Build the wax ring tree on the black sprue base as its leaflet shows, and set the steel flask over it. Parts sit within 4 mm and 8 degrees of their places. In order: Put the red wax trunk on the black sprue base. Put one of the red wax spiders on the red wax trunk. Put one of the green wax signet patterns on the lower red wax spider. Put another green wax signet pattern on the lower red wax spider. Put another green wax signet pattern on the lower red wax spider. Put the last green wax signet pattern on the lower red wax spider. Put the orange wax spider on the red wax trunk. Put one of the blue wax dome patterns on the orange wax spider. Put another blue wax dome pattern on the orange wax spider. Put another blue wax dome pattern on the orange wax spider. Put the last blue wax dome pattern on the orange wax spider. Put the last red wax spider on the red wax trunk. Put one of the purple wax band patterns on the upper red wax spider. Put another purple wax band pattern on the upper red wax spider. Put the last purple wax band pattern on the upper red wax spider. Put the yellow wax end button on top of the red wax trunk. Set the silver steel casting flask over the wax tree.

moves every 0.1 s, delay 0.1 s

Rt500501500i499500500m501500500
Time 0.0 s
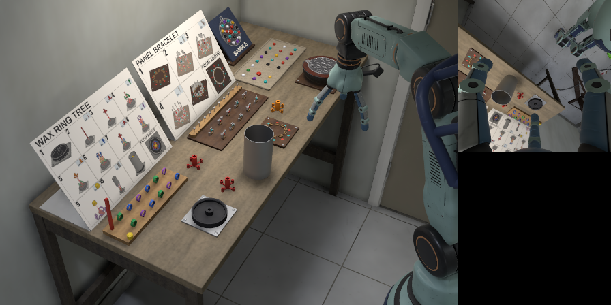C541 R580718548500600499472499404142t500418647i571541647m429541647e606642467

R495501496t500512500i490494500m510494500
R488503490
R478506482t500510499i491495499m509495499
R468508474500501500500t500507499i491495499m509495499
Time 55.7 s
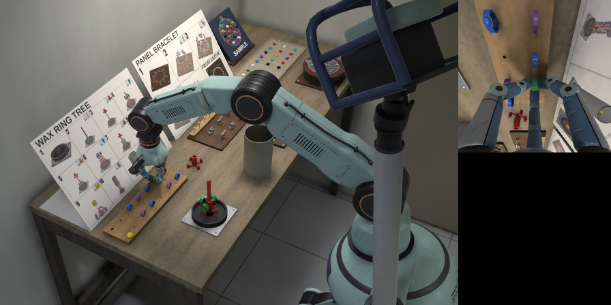C541 R452786557504600508449496586009t500487646i511507647m489506647e522687521

R501500501t500504500i496497500m505497500
R500500502t500504500i496497500m500501500
Rt500501500i498499499m502499499
R501500501
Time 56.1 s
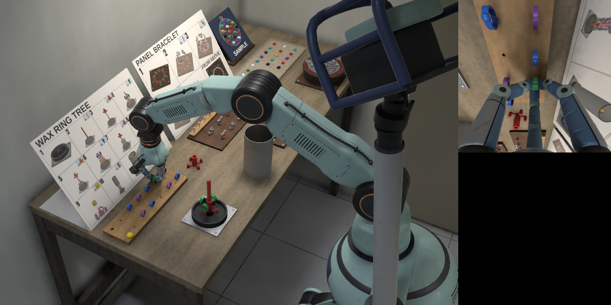C541 R453786557504600508449495586003t500491647i508505648m491505647e522687521

Rt500499499
hold
hold
hold
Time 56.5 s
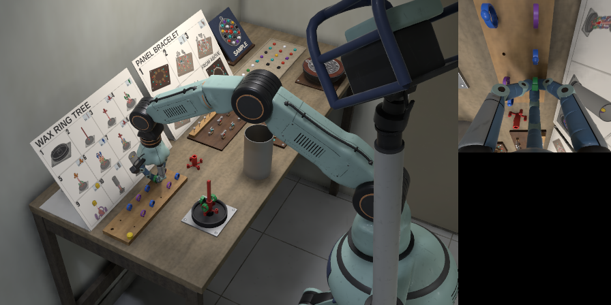C541 R453786557504600508449495586003t500490646i509504647m492504647e522687522

R500494500t500501500
R500488500
R502480500
R506475499500502500500
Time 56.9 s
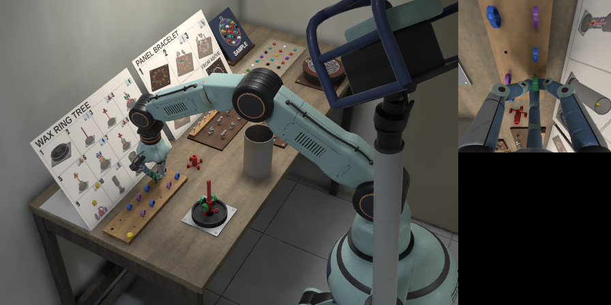C541 R453783557504600508449495586003t500490646i509504647m492504647e523685521

R519476495500508501500
R534481491499514502500
R546482488499518502500
R552482487499520502500
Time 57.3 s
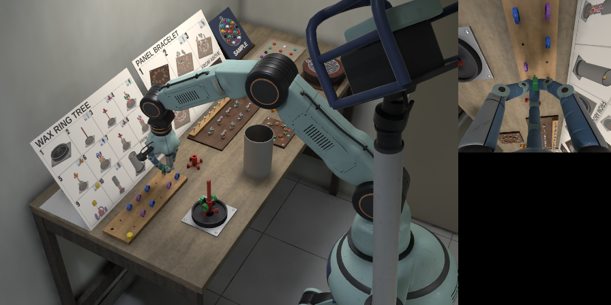C541 R463773555503600507462495592003t500490646i509504647m492504647e530674519

R554482487499521502500
R554483486498521501500
R555483486498521501500
R553484484498522501500
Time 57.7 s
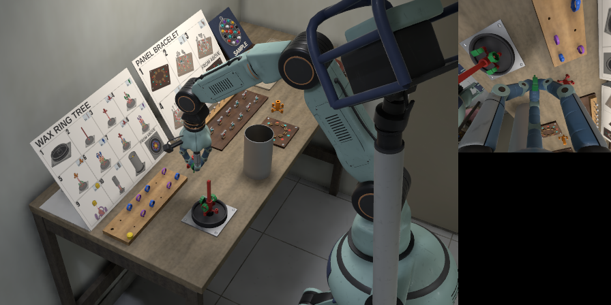C541 R487766549501600505492495600003t500490646i509504647m492504647e547656513

R546492473498524501500
R534502461498525501500
R520513453498524501500
R507519451498521501500
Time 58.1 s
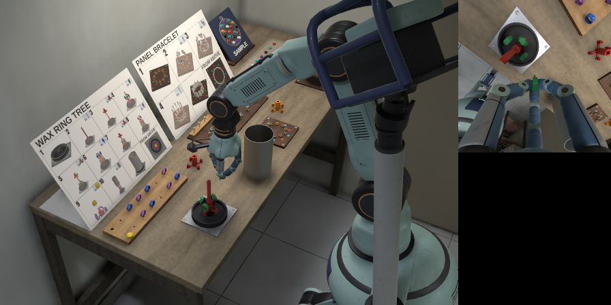C541 R504764535499600503527497596003t500490646i509504647m492504647e563646505

R498521460497518500500
R493521472497515500500
R488519489498510501500
R486516502499506501500
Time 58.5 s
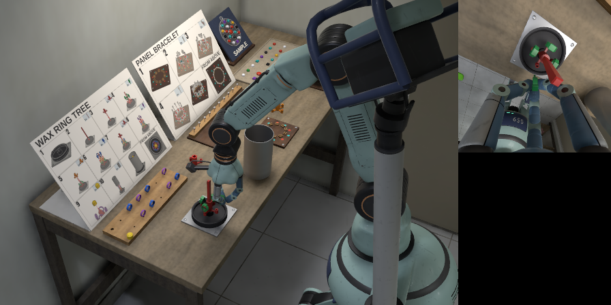C541 R504773520500600501550500586003t500490646i509504647m492504647e561646502

R491509505
R497503502500501500500
hold
hold
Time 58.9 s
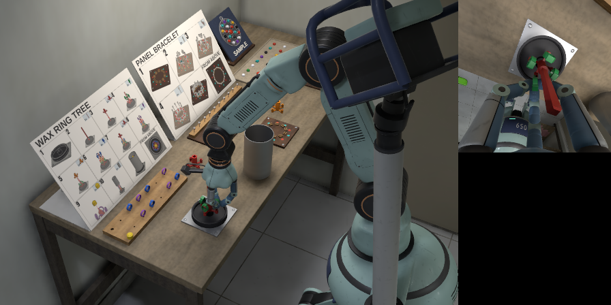C541 R500776521499600500554500584003t500490646i509504647m492504647e556649504

R500500500500503500500
R500500500500507499500
R500500500500509498500
R500500500499509498500
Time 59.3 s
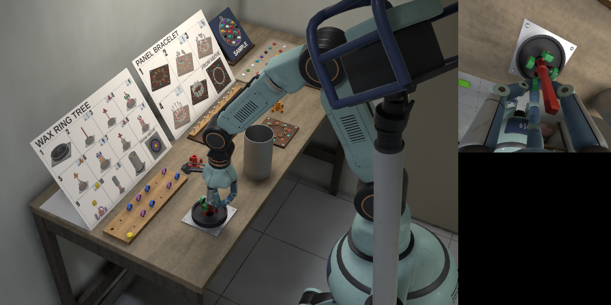C541 R500776521500600500559500580003t500490646i509504647m492504647e556649504

R500500500499508498500
R500501500500508498500
R500501499500509497500
R500500499500509497500
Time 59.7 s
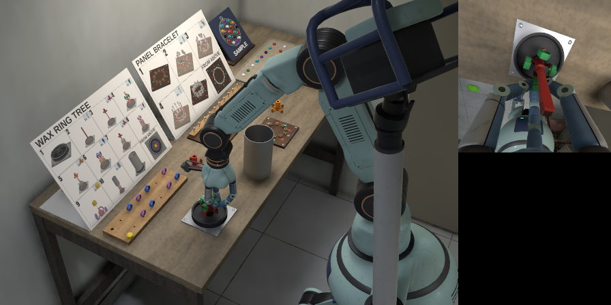C541 R501777521503600500569498572003t500490646i509504647m492504647e555650504

R500500500500509498500
R500501500500508498500
R500501500501508498500
R500501500501509498500
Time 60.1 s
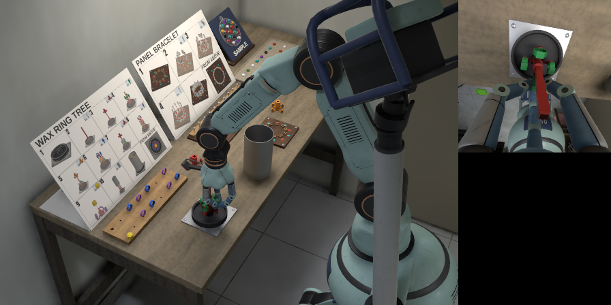C541 R501777521507600499578495563003t500490646i509504647m492504647e553651505

R500501500500507498500
R500503500500505499500
R500505500
R500506500500501500500
